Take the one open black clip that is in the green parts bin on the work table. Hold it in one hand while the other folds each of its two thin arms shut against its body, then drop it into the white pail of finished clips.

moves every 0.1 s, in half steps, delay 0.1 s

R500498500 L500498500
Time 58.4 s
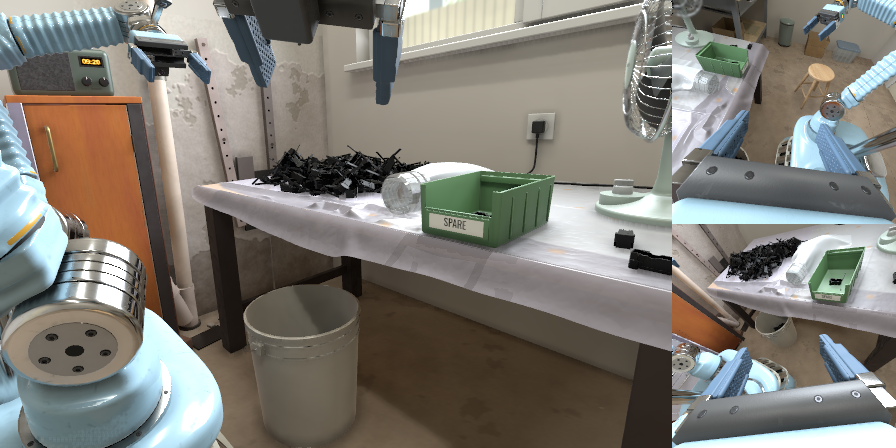C515 R500491336507556583596519479094e418468302 L432475438558554439427501431094e333467434

R502498501
R507496508500500497500
R517492520500500493500
R531488536500500487500e514490515
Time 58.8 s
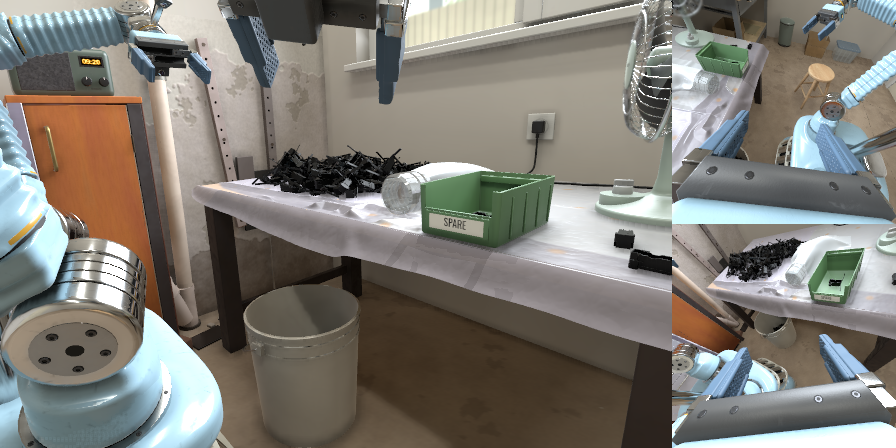C515 R502491338508556583596517479094e419468302 L432476438558554439427501431094e333467434

R543486553499500484500e521484526
R556486568499502479500e527482531
R568486582500502477500e531482531
R576486595502502474500e539482535
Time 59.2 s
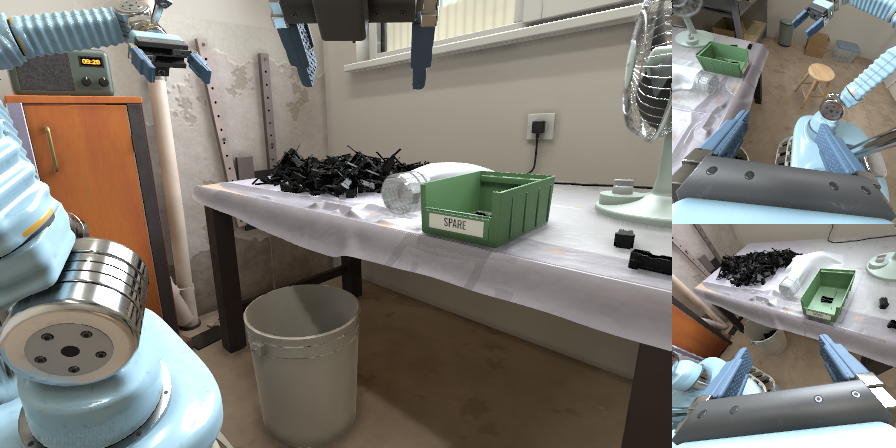C515 R513489351515555582598504479094e425464308 L432476438558555439427501431094e333467434

R583490608503502472500e547482538
R589494618505504471500e551484539
R593498626507506470500e558486539
R591504629509508472500e563490536
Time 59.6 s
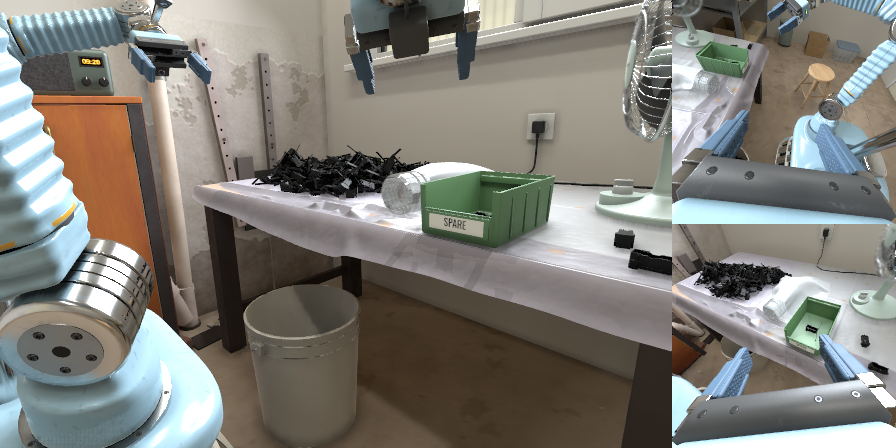C515 R528488371525550583597488478094e432462314 L432476438558555439427501431094e333467434

R587512626511510476500e567496534
R586518625514514478500e573500530
R581524614514518481500e575506524
R574528604515520486500e575510517
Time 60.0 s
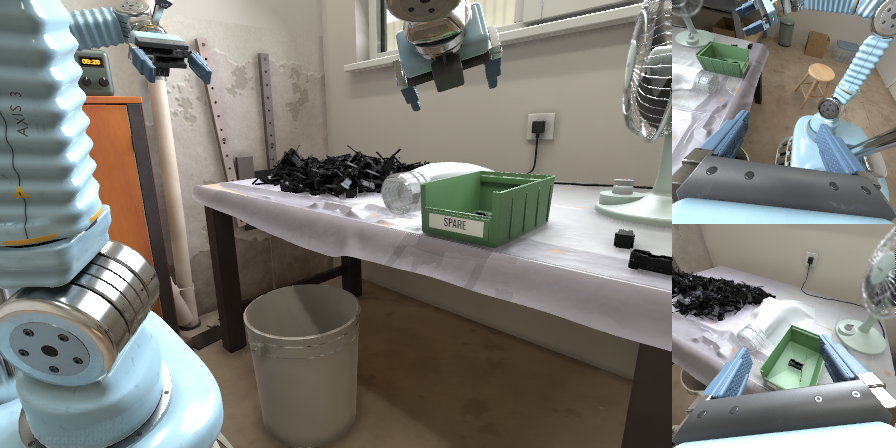C515 R548492400540537584591474468094e451461322 L432476438558555439427501431094e333467434

R568534589513524492500
R561536572512528497500
R551536556510530503500e571528496
R542538537507530508500e568532486
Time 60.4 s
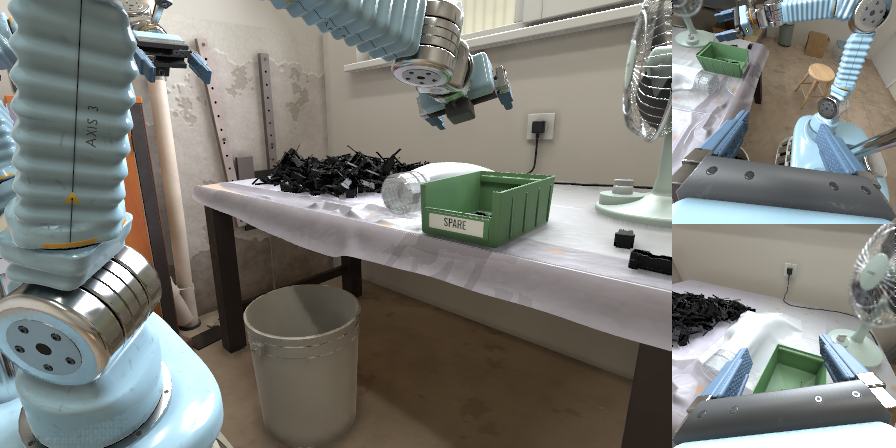C515 R560499414553530579585474453094e462464323 L432476438558554439427501431094e332466434

R534538518506532512500e564536476
R520534507502528517500e558536473
R512532494500526520500e551538469
R500530483496522522500e544538465
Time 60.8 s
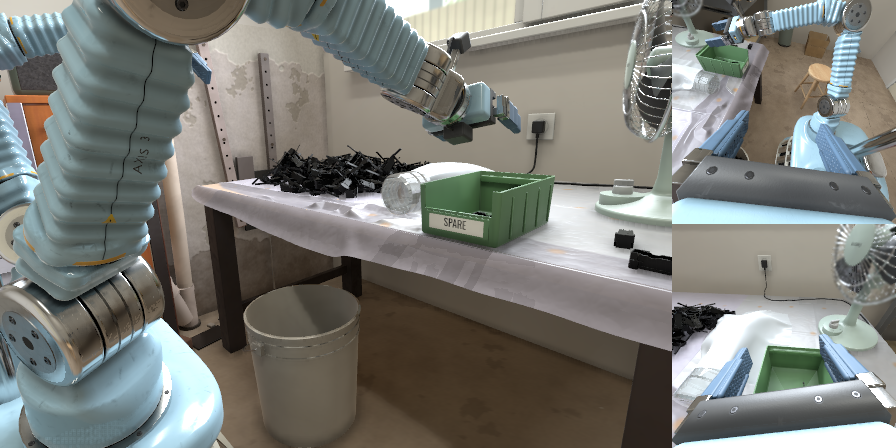C515 R566507418565534568575484436094e475470319 L432476438558554439427501431094e332467434

R493524477496520522500e538538463
R485518471495516524500e532538461
R481514468496512522500e526536462
R477510467494510521500e521534466
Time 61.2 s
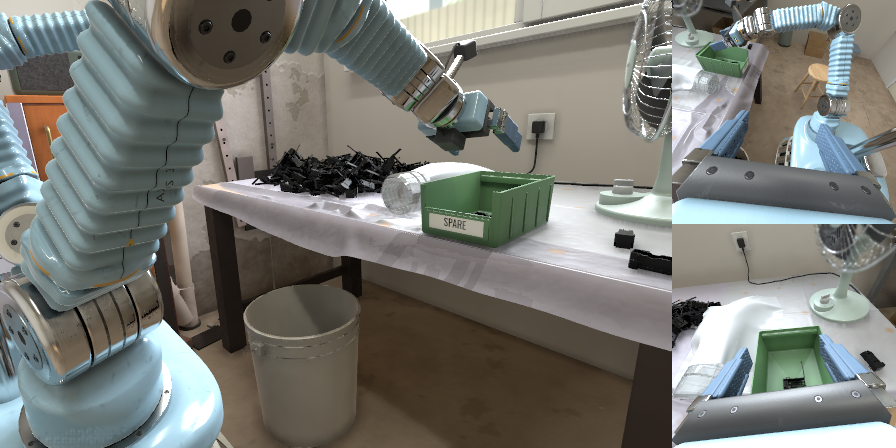C515 R564512413567546558568493427094e483478312 L432476438558554439427500431094e332467434

R476504469494506518500e516528469
R476500472495504516500e511524473
R479498474496502512500e507520478
R484498481496502509500e505516484
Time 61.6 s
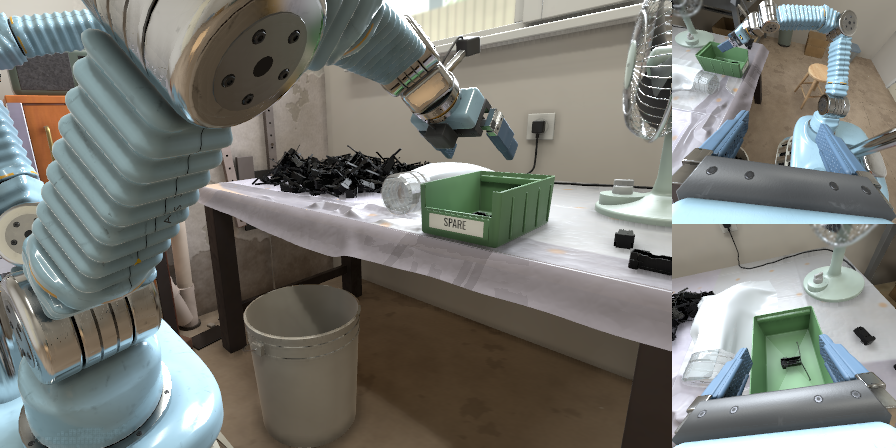C515 R560513407563556553565499424094e486484305 L432476438558554439427500431094e333467434

R488498486498500506500
hold
hold
R497496500
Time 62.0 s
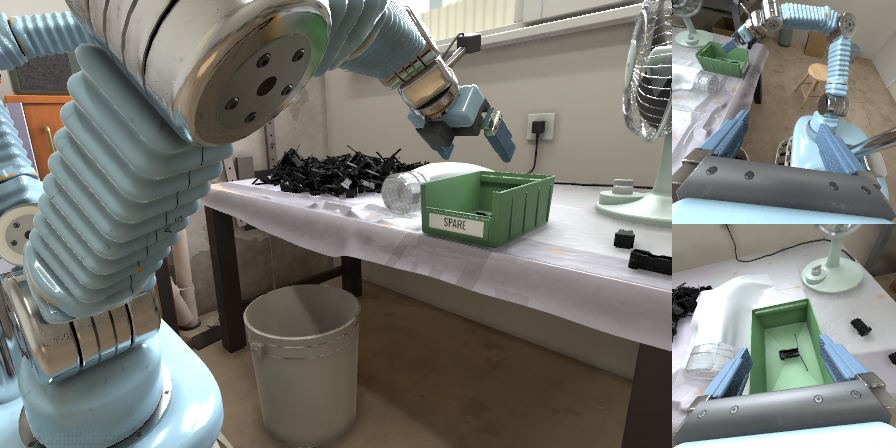C515 R558514404561559553565500424094e486486303 L432476438558555439427500431094e333467434

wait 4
R498494499
hold
R497494500
hold
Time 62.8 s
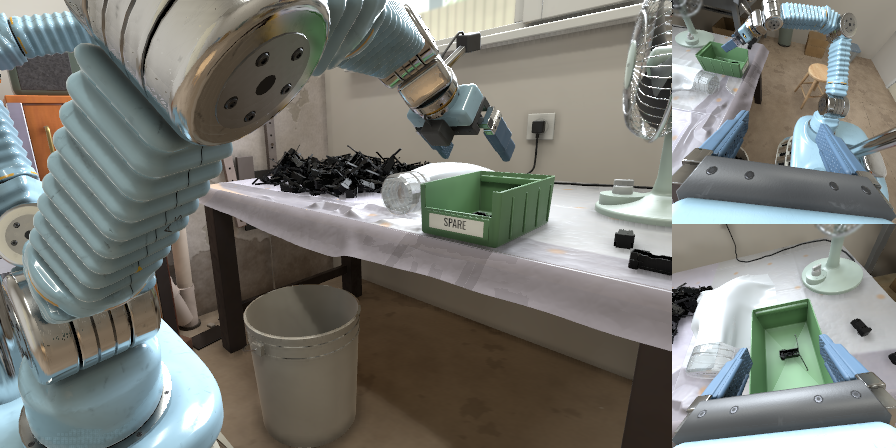C515 R558513404561559553565500424094e486486303 L432476438558554439427501431094e333467434

hold
R498496499
R498496499500500500485
R500502500498500503500
R500508500496500505478
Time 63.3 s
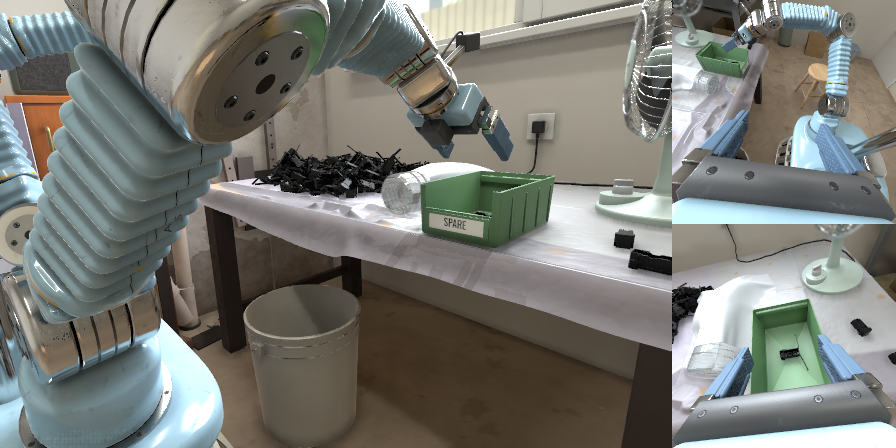C515 R558513404561559552565500424083e486486303 L432476438558554439427501431094e333467434

R504520501493500510500
R507532500489498512500
R509542504488498513500
R512550507488498513500
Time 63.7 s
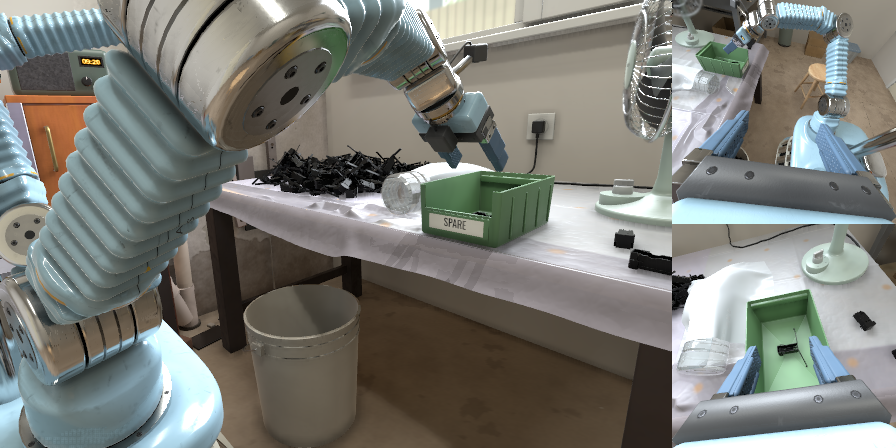C515 R559519405556566549566500425068e489487305 L432476438558555439427501431094e333467434

R516554512493500510500
R520556517496500505500
R521556519
R521552519499500502496
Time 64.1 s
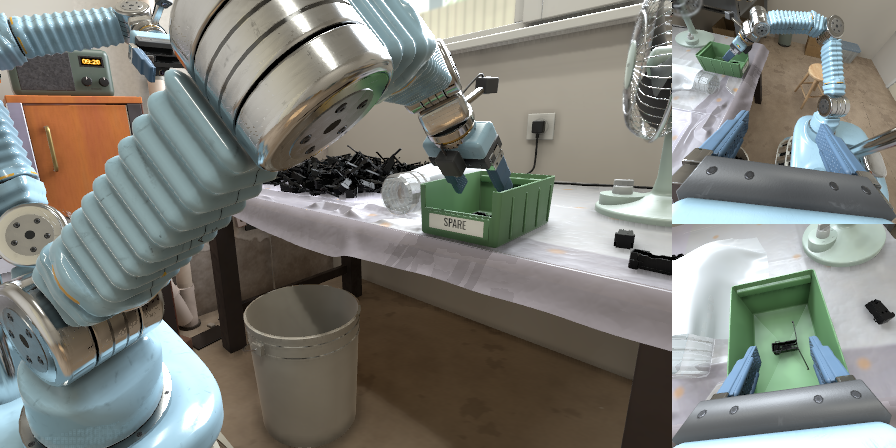C515 R563530408552572546566500425068e495491309 L432476438558555439427501431094e333467434

R518546516
R515538516
R510528513
R506518509
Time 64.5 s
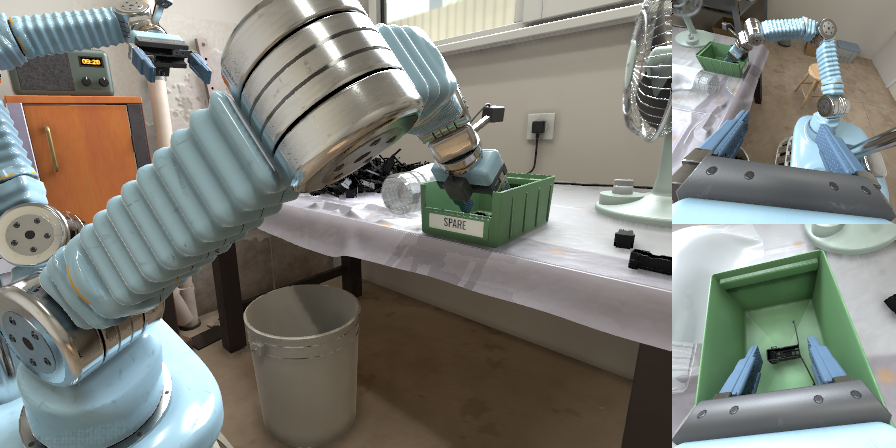C515 R567541412552572546566500425064e501496313 L432476438558555439427501431094e333467434

R502508504
R500502503
hold
R500498500
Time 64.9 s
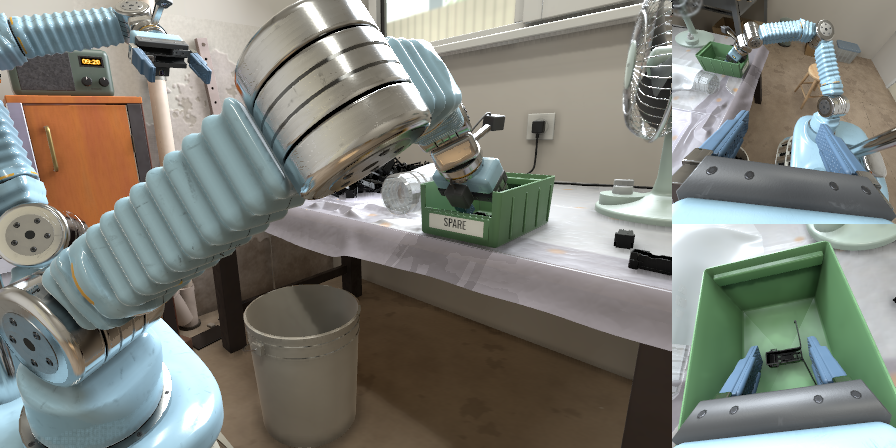C515 R568542412552572546566500425064e502497314 L432476438558555439427501431094e333467434

R498498499501500498460
R498496499501500498460
R498496499500500500460
R499496502500500500460
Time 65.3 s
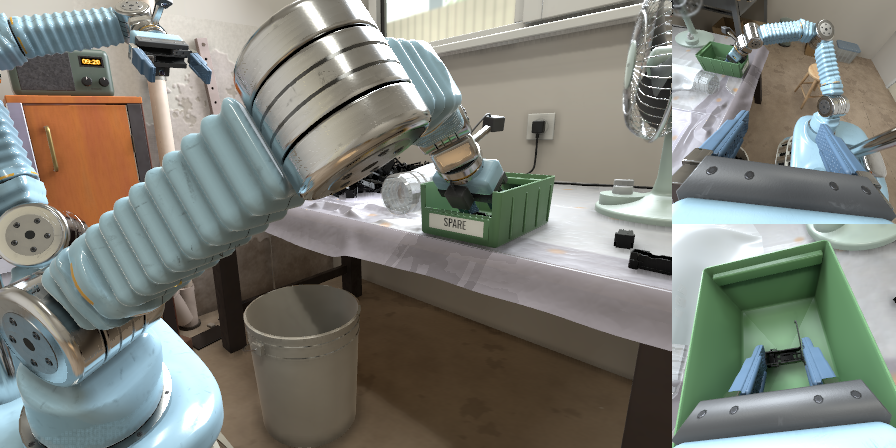C515 R568543412552572546566500425048e502497314 L432476438558554439427501431094e333467434

R499496502500500500490
R498496499500500500490
R498496499500500500490
hold
hold
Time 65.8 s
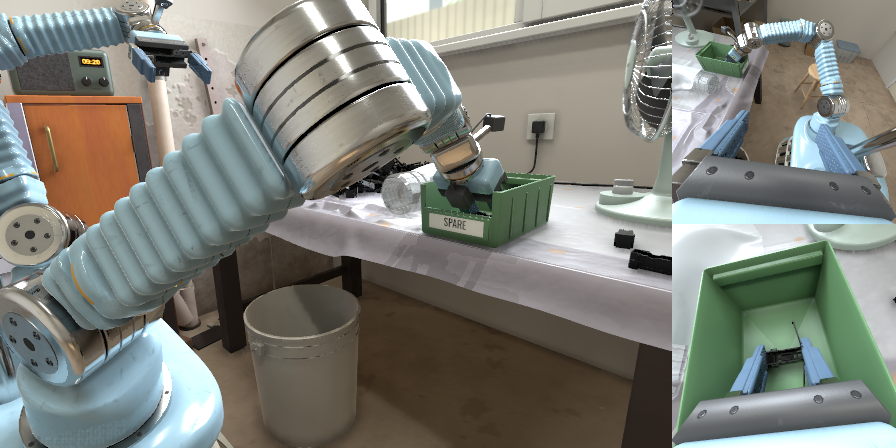C515 R568543412552572546566500425048e502497314 L432476438558555439427500431094e333467434

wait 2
R495490496498498499500e501504496
R492480494
R486464489
R479448484 L497498500500500500495
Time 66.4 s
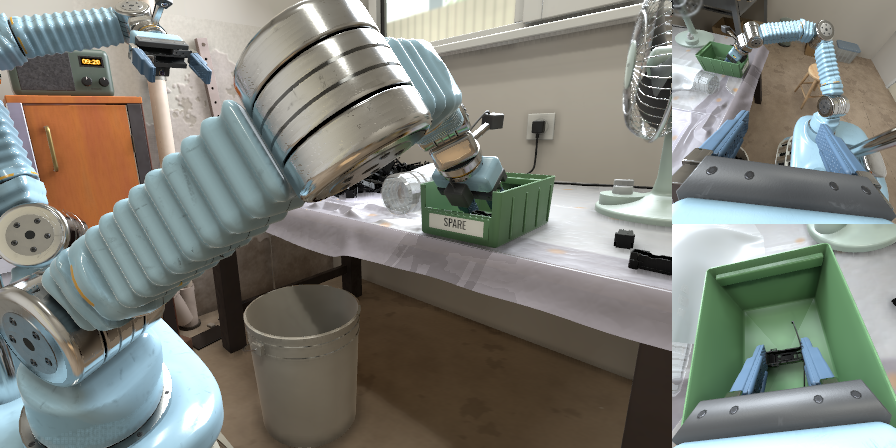C515 R567541412552572546567500425048e502497313 L432476438558555439427500431094e333467434

R471434478502500501500 L499502504497500500500
R463426479504502505500 L503508510494498501494
R450422487505502514500 L510518520492498501500
R436420499507504520500 L517526528487496500495
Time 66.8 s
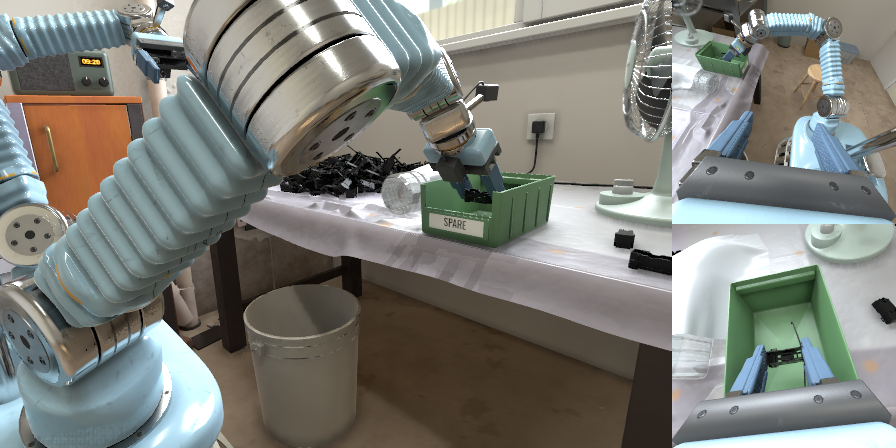C515 R561528408551573547566502425048e494489309 L432477440558553438428498431083e334466434

R421426515509506527500 L523536535483496502500
R410434530511506531500 L527540538480494503495
R401442545513506535500 L531544539479494504500
R399452554514508538500 L533544535479494504494
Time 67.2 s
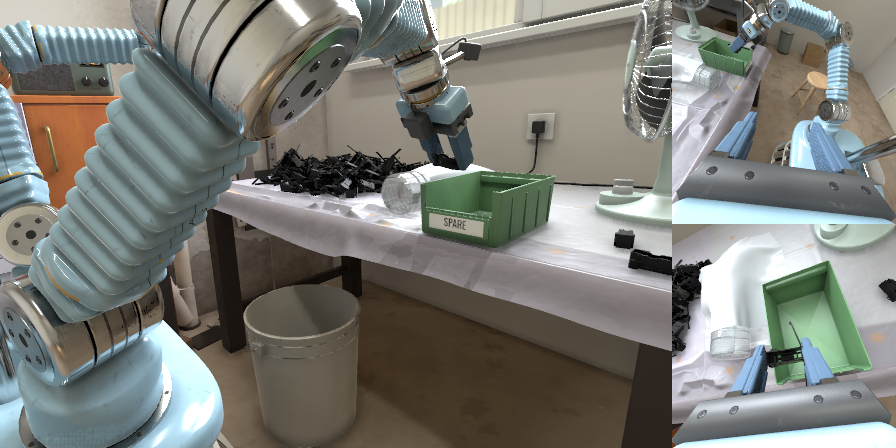C515 R547515410540577549562517423048e490485310 L437484446559547434429490430073e338465437

R398460561515508539500 L537544533479494504500
R398464565517508538500 L540546530478494503496
R399470567515508536500 L542546527478494503500
R400474570515508536500 L542544524480494503500
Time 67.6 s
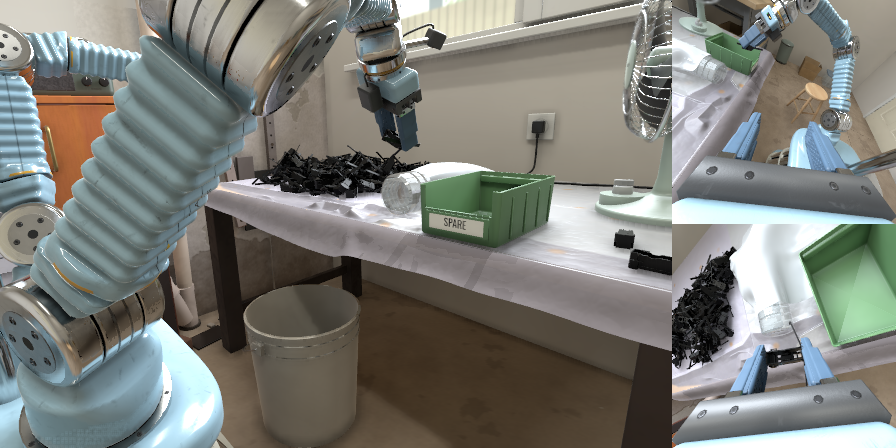C515 R527507422523580556550540423048e489482316 L444493453560539430433477430063e348464442

R400478572515506536500 L546544519480494503500
R402482574515506536500 L548542513480494503500
R404484578515506536500 L550542510479494504500
R404488578515508536500 L552540504479494504500
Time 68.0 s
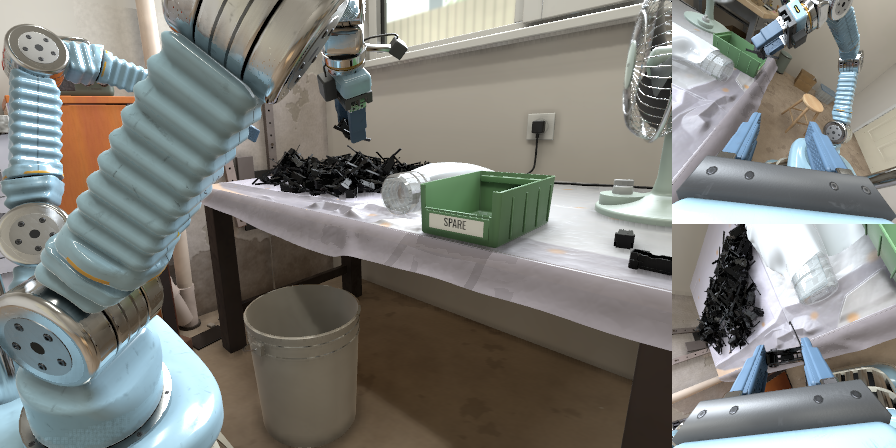C515 R507503437506577563534558426048e490480324 L454503457562530427436466431063e360464448

R404490580515508536500 L555538494478494503500
R409492577515508536500 L554532485480494503500
R417494573515506534500 L550526480480496503500
R430498562513506530500 L543518477483496502500
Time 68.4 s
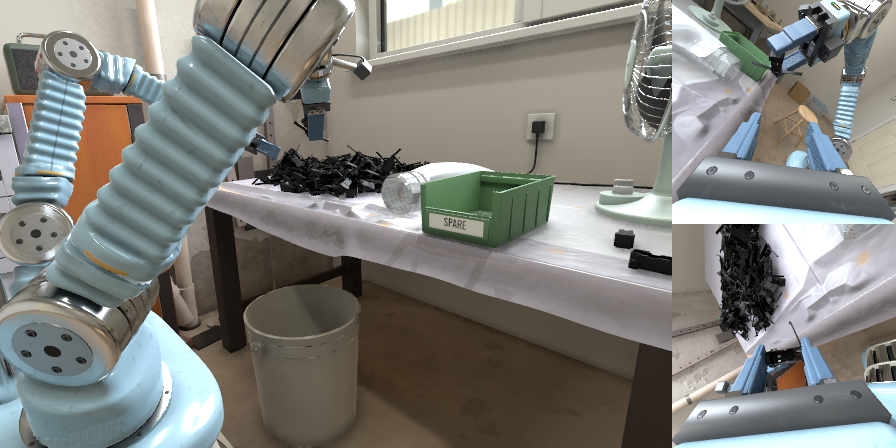C515 R486501455489570571510572431048e492479336 L466512456564519426440453436063e374466453

R448498546510504520500 L529510479489496502500
R465498529508502513500 L518504483494496501500
R485498514 L509500492497498500500
R496498505 L502498497
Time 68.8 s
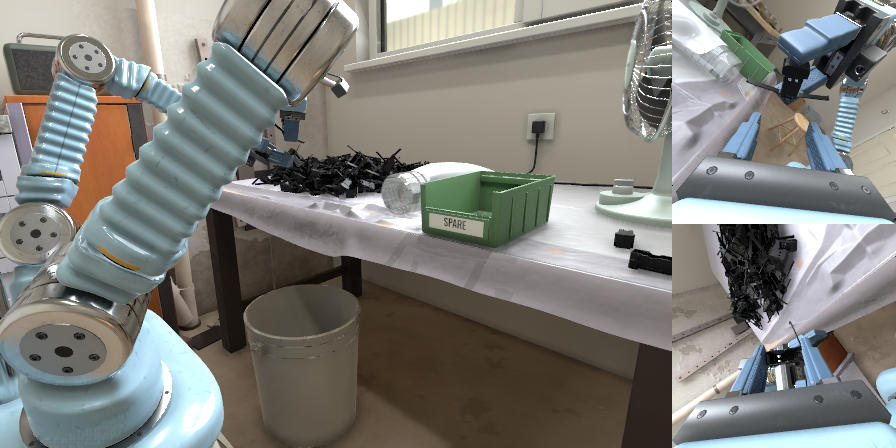C515 R477502463482564575500576435048e492480340 L472514453566515426442448438063e377467454

R500498500500500500500
R498498499
hold
R498496499
L498496499
L497494498
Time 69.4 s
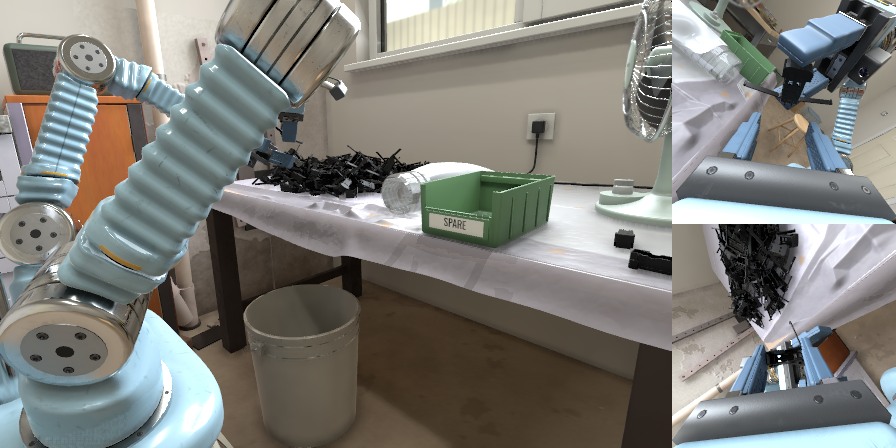C515 R477502463482563575499576436048e492480341 L472514453566514426442447438063e377467454

hold
L500494497
hold
hold
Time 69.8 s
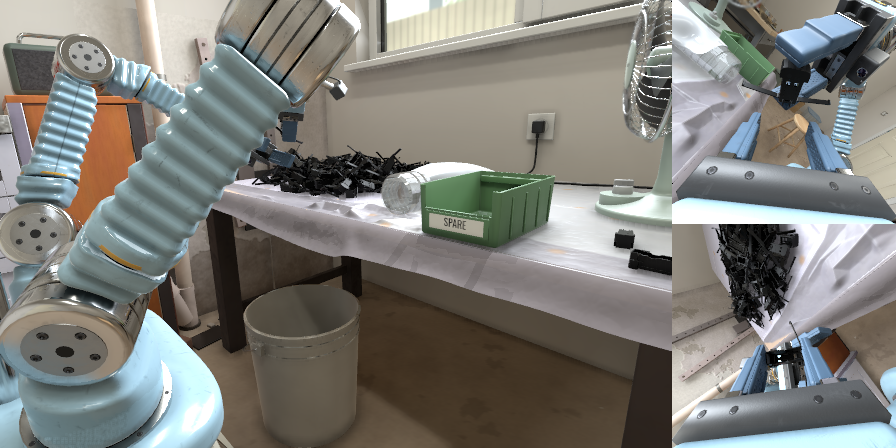C515 R477502463482563575499577436048e492480341 L472514452566514426442447438063e376467454

L498498499
L500496500
L504494498
L508488499
L514482498
L516478502500502500497
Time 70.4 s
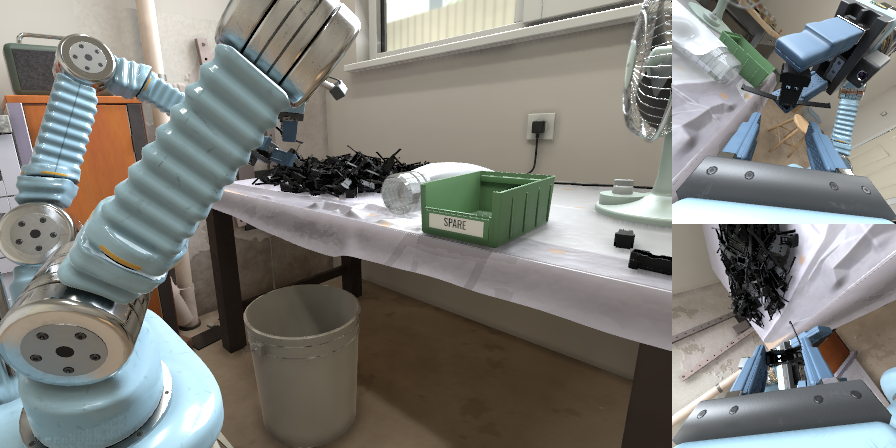C515 R477502463482563575499576436048e492480341 L473513452566514426442447438063e377467454

L516474505
L513470512
L507468518500498500494
L503472520500498500486
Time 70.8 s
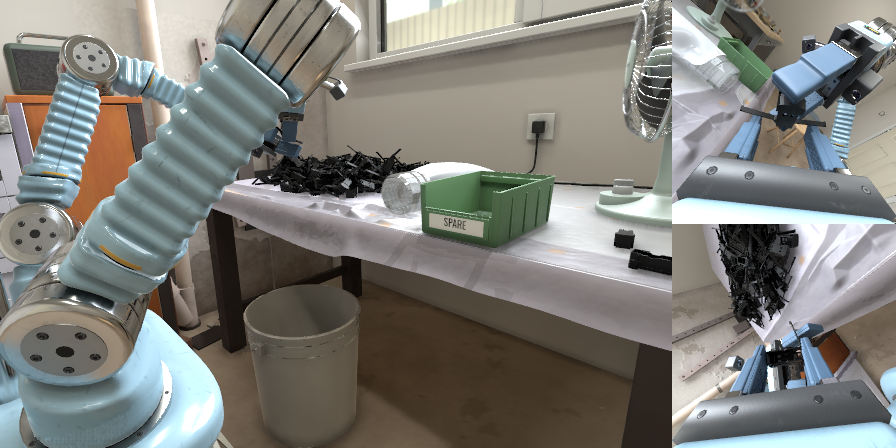C515 R477502463482563575499577436048e492480341 L476507454565515425441447439054e379467454

L501472521
L503474520
L502476517
L500480513
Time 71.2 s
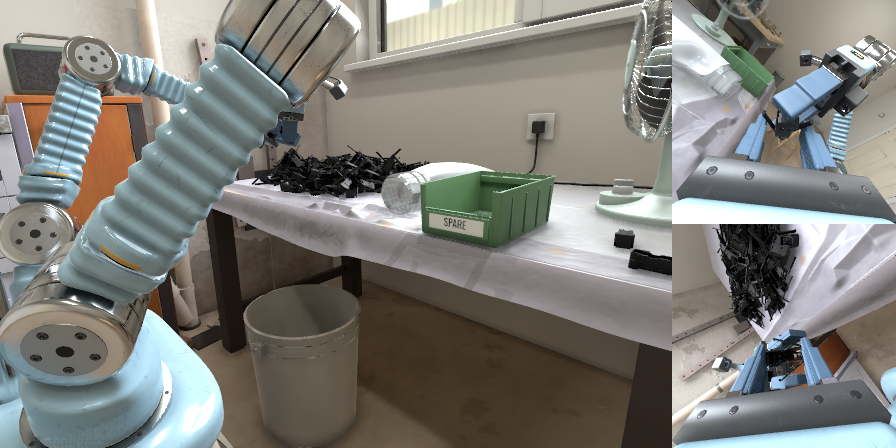C515 R477502463482563575499577436047e492480341 L477503458565515426442447438046e379467455

L500486507
L499492504
hold
L498496499
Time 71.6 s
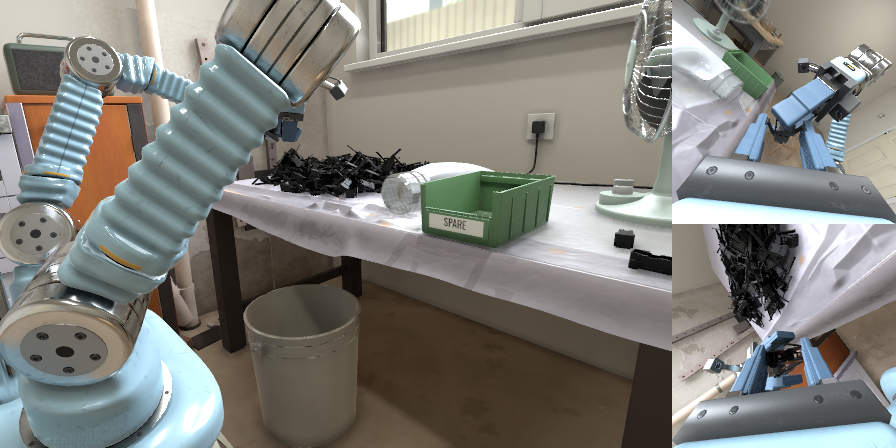C515 R477502463482563575499576436047e492480341 L477501460565514426442447438046e380468455

hold
L498496499500500500490
L498498499500500500490
L498498499500500500490
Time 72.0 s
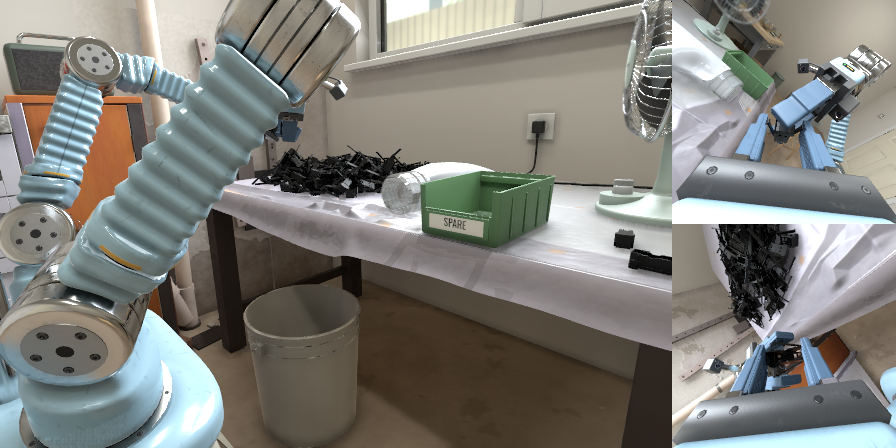C515 R477502463482563575499576436047e492480341 L477501460565514426442447438038e379468455

L500498497501500498490
L500496497501500498490
L500496497500500500490
L500496497500500500490
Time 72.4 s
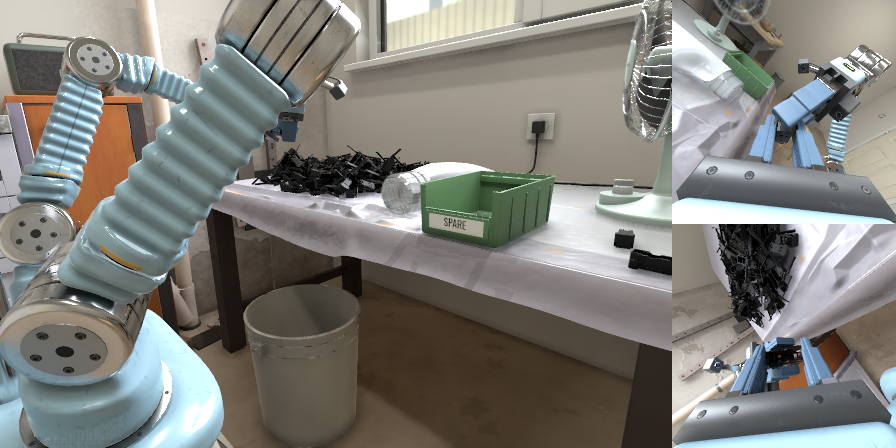C515 R477502463482563575499577436047e492480341 L477501460566514426442447438026e380468455

L498498499500500500490
L497498498500502500516
hold
L500496497500500500500
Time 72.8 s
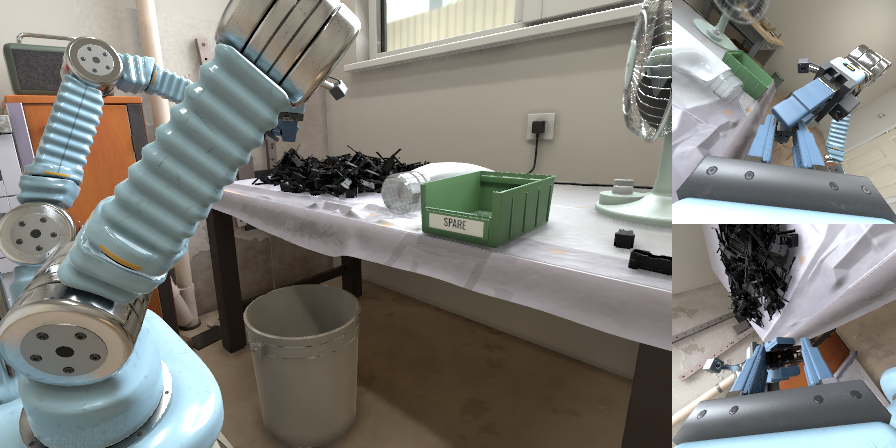C515 R477502463482563575499576436047e492480341 L477501460565514425441447439035e380468455

hold
hold
hold
L494496505500500500506
R498498499 L488494513500500500508
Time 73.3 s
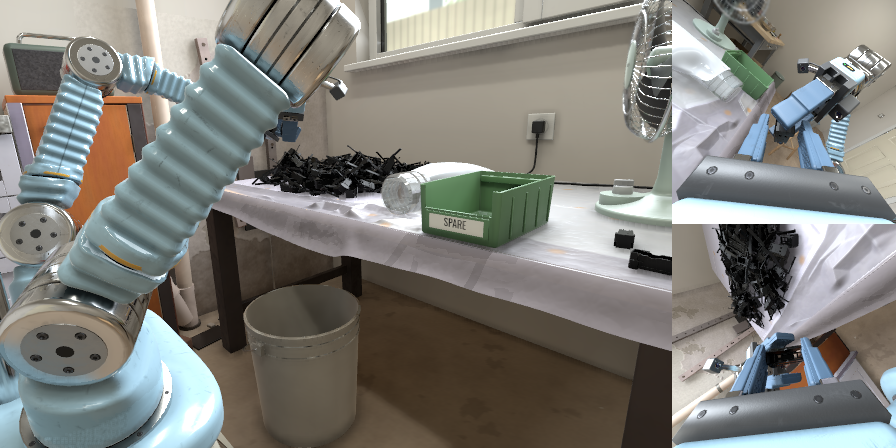C515 R477502463482563575499577436047e492480341 L477501460565514426442447439041e380468455

R494502498500500497500 L476492525
R490508497498500496500 L466488535
R474524495496500489500 L454484548
R459542494492500481500 L451480555
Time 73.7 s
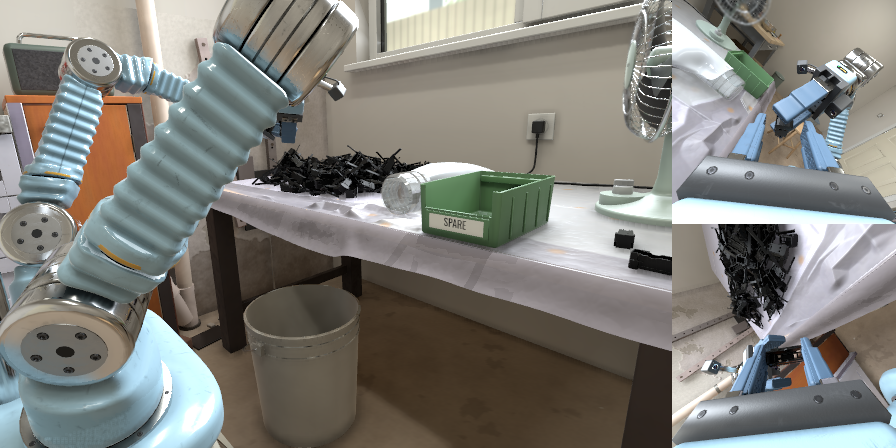C515 R476503463483564575500576435047e492479341 L473500465565514426442447439049e378468456

R442560491489500472500e458466509 L451478555
R434574488488500466500e450462517 L457478547
R432586486486500462500e448464526 L467482533
R434590488486500462500 L479488521
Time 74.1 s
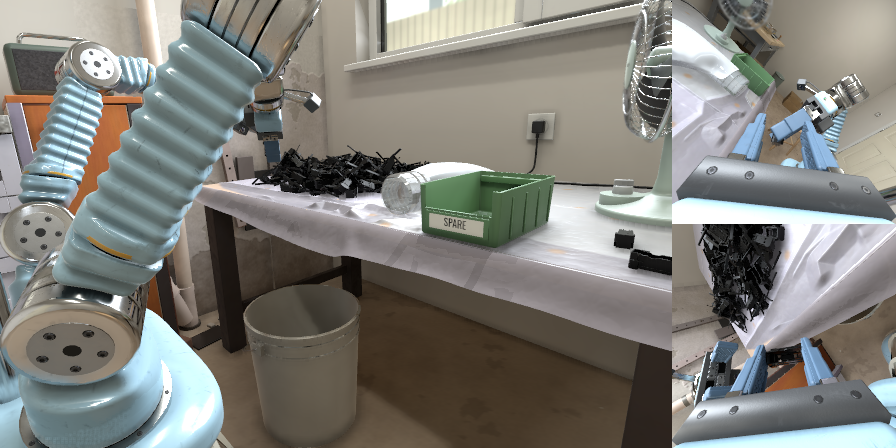C515 R464517462497572570515569429047e481471344 L463495477565514426442447438049e376469459

R440590487485500464500 L490492510
R442596487485500464500
R450598487485500464500 L500496497
R456600489485500464500
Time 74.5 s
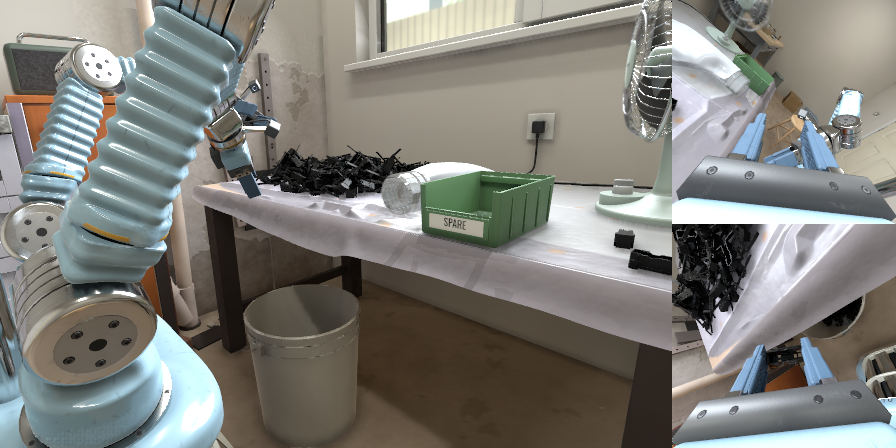C515 R453534460514576563530557424047e475468352 L461495479565514426442447439049e376469459

R460602493486500462500e483526612
R465604493486500462500e477536623
R472606497486500462500e467544626
R478606499485500464500e457554626
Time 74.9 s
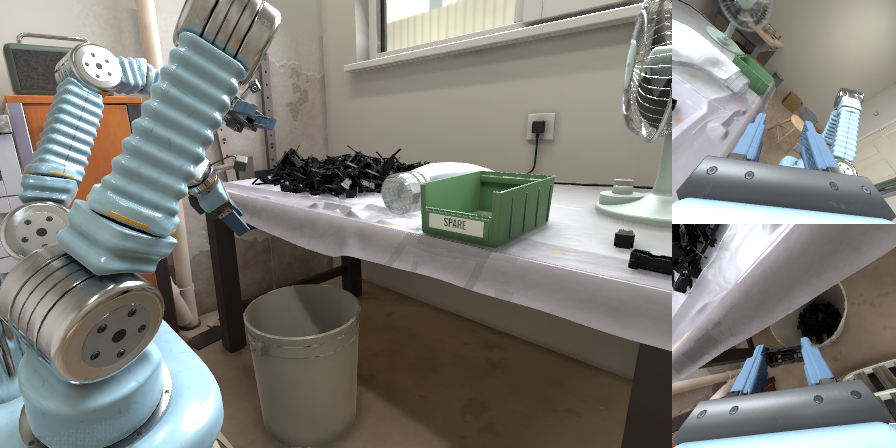C515 R445555459534576555543540419047e471473373 L461495479565514426442447439049e376469459

R488606503485500464500
R495608506485500464500
R505606514489500469500
R513608520491500473500
